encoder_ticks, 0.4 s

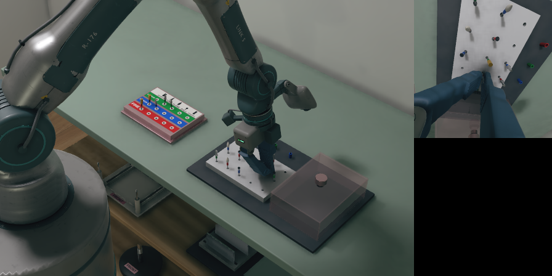R joints 25 40 117 -20 15 88, 488 -241 40, 10 -15 -98, 99 -7 11, 4. Torso joints 202. Camera -487 -834 1081, 60 47 -64, 62 -78 1
2336,2503,3374,1826,2223,3045,4,202

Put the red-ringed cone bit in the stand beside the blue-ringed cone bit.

2336,2480,3376,1847,2242,3023,0,202
